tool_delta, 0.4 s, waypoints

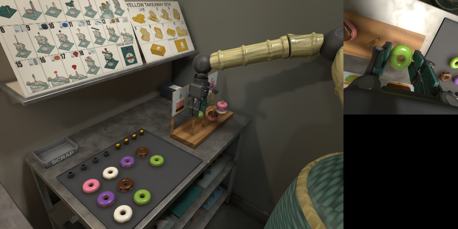R 140 496 910, -1 100 -1, -63 -1 -77, 49. Base. Camera 647, 2 49 87, 100 -4 0

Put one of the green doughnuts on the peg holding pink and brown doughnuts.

R495337498501500499499 B500500500
